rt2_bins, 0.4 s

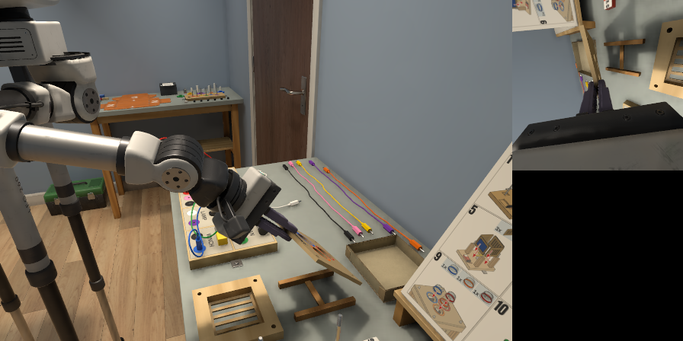R 628 -441 952, 74 -2 -68, -67 -13 -73, 6. Base. Camera 455 -869 1285, 25 87 -43, 96 -28 -3

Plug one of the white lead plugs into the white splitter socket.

0 130 127 91 139 82 103 241 128 128 128
